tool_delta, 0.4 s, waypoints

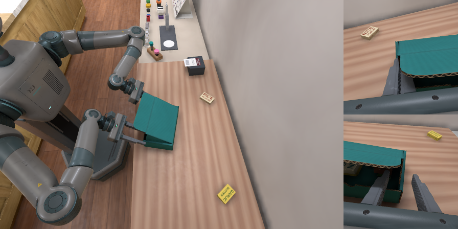R -136 764 318, 84 53 -12, -14 0 -99, 52. L -70 768 536, 84 53 -13, -14 -3 -99, 2. Base. Camera 878, 0 86 51, 100 0 0

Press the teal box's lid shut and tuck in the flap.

R501530479527489492507 L500500501500499500498 B500500500
